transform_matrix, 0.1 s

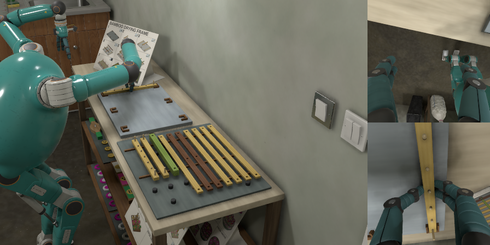R 532 122 37, 1 6 -100, 17 98 6, 16, tips 0 -17 145, 12 17 146, -12 17 146. L 290 404 190, 0 0 -100, 0 -100 0, 126, tips 0 75 145, 12 -74 147, -12 -74 147. Base. Camera -269 -1778 958, 45 75 -48, 86 -51 0
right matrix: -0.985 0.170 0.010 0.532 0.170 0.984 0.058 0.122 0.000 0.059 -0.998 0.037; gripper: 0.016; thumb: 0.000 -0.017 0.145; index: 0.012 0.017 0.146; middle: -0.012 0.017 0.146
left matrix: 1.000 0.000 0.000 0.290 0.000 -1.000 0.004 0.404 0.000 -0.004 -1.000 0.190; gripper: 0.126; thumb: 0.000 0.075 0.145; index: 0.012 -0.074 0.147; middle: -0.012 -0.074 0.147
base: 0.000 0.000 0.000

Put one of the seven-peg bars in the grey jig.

right matrix: -0.985 0.169 0.010 0.532 0.170 0.984 0.059 0.122 0.000 0.060 -0.998 0.036; gripper: 0.019; thumb: 0.000 -0.019 0.145; index: 0.012 0.019 0.146; middle: -0.012 0.019 0.146
left matrix: 1.000 0.000 0.000 0.291 0.000 -1.000 0.004 0.404 0.000 -0.004 -1.000 0.190
